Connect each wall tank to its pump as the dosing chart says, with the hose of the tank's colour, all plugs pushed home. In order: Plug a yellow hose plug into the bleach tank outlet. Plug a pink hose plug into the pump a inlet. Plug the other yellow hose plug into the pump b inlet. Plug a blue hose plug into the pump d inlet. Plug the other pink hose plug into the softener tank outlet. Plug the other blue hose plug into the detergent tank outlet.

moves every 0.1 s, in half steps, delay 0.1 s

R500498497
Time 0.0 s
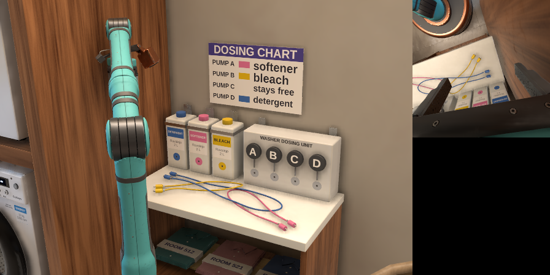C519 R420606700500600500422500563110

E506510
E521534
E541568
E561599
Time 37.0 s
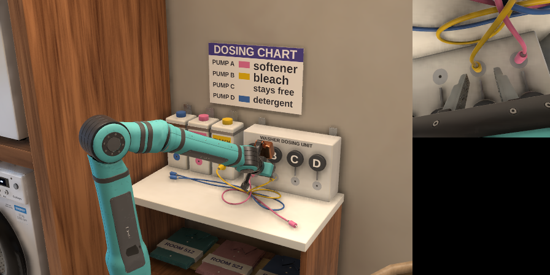C519 R552689694541558570414500551043

R358458532498466501500
R354470551498462501500
R356482565498462501500
R358490572498460501500
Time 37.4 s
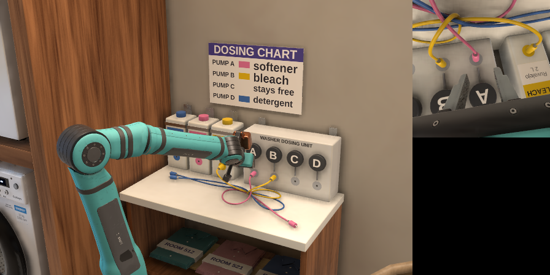C519 R529681698527559576406500534043

R358498578499460502500
R361504582500460502500
R363510587500460502500
R365516590500460502500
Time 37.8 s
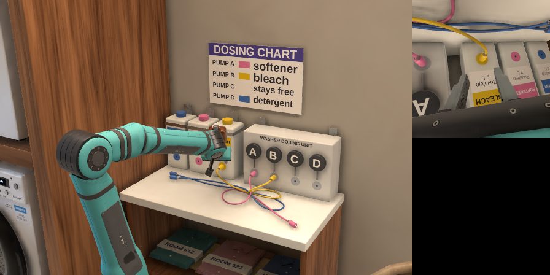C519 R507680709512560579401500514043

R369522591500460502500
R372526591500462500500
R374532592500462500500
R378540592500464500500
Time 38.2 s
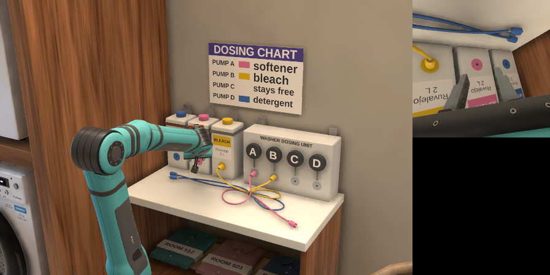C519 R481684727491561579401500488043

R392548582500466502500
R412552570500472502500
R441550547499480502500
R463542528
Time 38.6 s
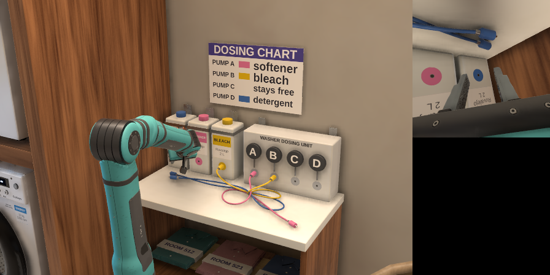C519 R464691741477562575405500470043

R483526511
hold
R498502499
hold
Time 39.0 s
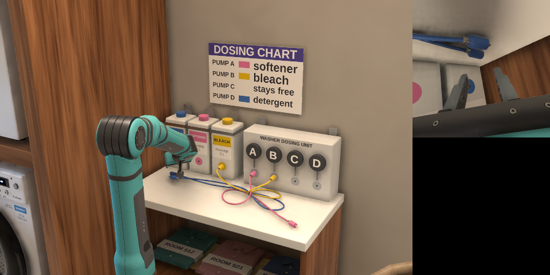C519 R457698746472562574407500464043

hold
R498518506500498500500
R496536509
R498548512
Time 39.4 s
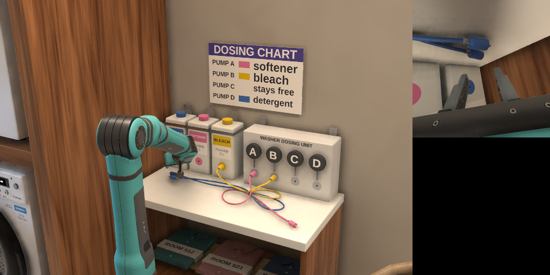C519 R457699746471561574407500464043

R496544509
R499532504
R497522501
R499510497
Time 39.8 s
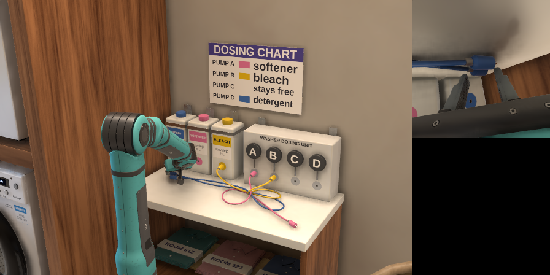C519 R457707748471562573407500463043

R499504497502498501460
R501498498502500501460
R501498498500500500463
hold
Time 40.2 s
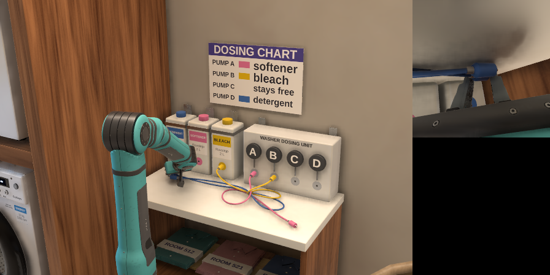C519 R457709748470561574407500463018

hold
hold
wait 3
R500498496
hold
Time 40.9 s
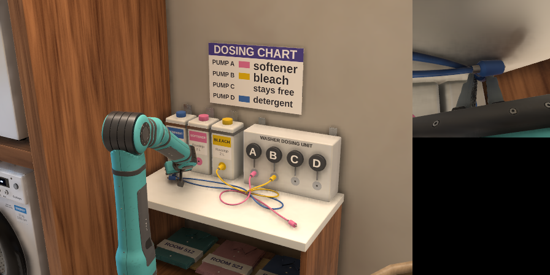C519 R457709748471561573407500463016

hold
hold
R505478493
R515456489500502500500
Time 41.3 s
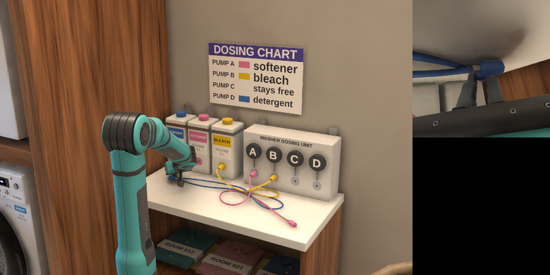C519 R457709748471561573407500463016

R538432474500506500500
R563424460502512501500
R591426443502518501500
R610432431503522499500
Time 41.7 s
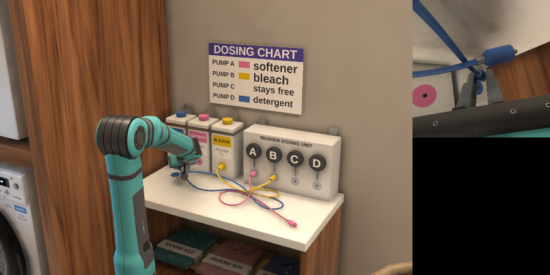C519 R464698743473561575406499467016

R622444422501526498500
R627454421501528498500
R630464419500528500500
R631470419500528500500
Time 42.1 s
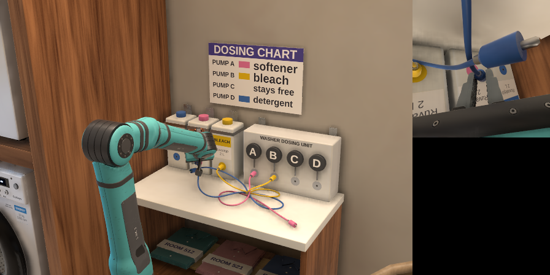C519 R483689732483560578402499480016

R633474418500528498500
R633478417500528498500
R635484419500528498500
R635488419500528498500
